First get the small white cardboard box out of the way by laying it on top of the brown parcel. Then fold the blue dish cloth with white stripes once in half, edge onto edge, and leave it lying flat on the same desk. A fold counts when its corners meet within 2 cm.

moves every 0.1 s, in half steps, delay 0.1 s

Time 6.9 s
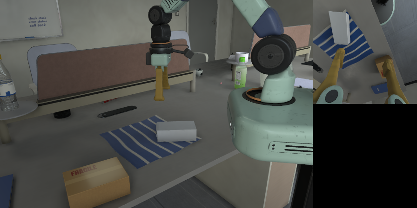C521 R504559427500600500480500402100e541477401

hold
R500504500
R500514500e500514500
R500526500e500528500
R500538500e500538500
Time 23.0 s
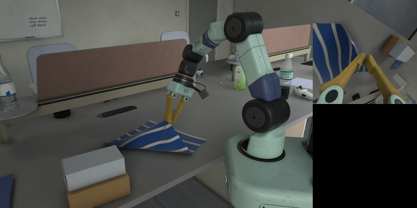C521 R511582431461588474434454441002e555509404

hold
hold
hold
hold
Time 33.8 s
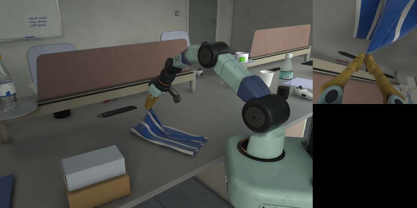C521 R489597488454582536438500421002e541533426

R497556528
R498554523
R497550520
R498544516
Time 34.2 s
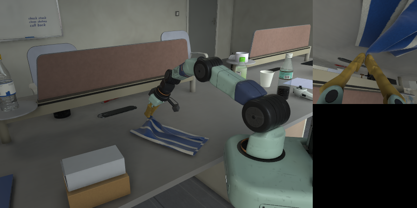C521 R488609493454582536438500421002e539545430

R500526510
hold
hold
R500500500
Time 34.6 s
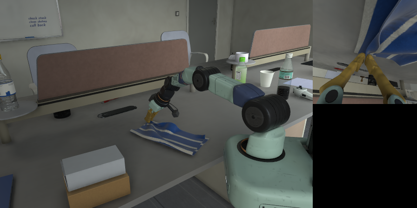C521 R488612494454581536438500421002e539549431

hold
hold
R500500500500500500517
hold
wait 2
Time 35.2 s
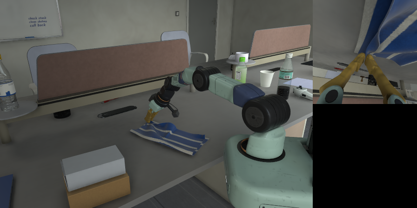C521 R488612494454581536438500421016e539549431

hold
hold
R501500498502498504500
R507500500507498510500
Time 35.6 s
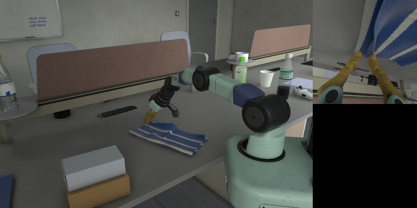C521 R488612494453581536439500421019e540548431

R522502514507502510500
R533502529
R536500539502500501500
R535498540
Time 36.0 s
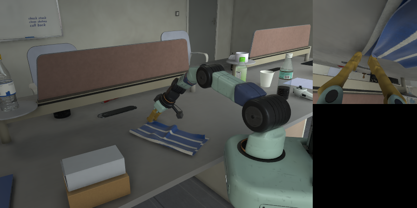C521 R494613499450577539438499421019e544549433

R540484530
R550460510
R563446492499500494500
R579446481499498484500
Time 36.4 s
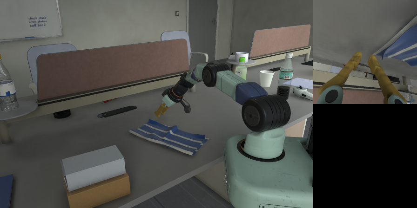C521 R507604502452578539438501421019e549543434

R588456475498496476500
R596468471494494468500
R600474469493494462500
R601476470494494461500
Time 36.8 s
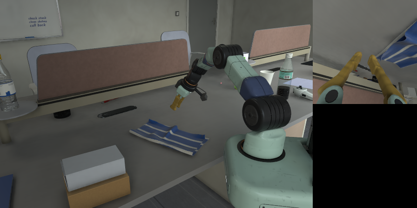C521 R527597496469588535443512418019e555529429

R601476470494494461500
R601476470494492461500
R592476473493494465500
R574482477494496471500
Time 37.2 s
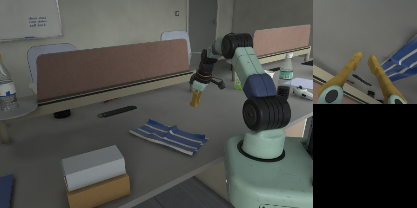C521 R545592491488594531451521416019e560522424

R552488484497498480500
R532492491498498489500
R518496496
hold
